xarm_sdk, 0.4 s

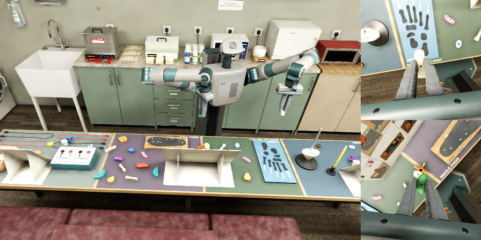R 417 -336 314, 0 0 -100, -99 -16 0, 19. L 577 110 358, 0 0 -100, -38 -92 0, 15. Base. Camera 1492 -853 1178, -75 26 -61, 32 95 2
right.set_servo_cartesian([417.4, -336.0, 314.4, 179.9, 0.0, -81.0])
right.set_gripper_position(127)
left.set_servo_cartesian([577.3, 110.0, 357.9, 179.9, 0.0, -22.4])
left.set_gripper_position(101)
base.move(0.0, 0.0, 0.0)

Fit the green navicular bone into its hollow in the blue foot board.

right.set_servo_cartesian([413.1, -336.1, 316.3, 180.2, 0.0, -81.0])
right.set_gripper_position(0)
left.set_servo_cartesian([572.7, 109.9, 360.8, 180.0, -0.2, -22.4])
left.set_gripper_position(0)
base.move(38.7, 0.7, 1.0)
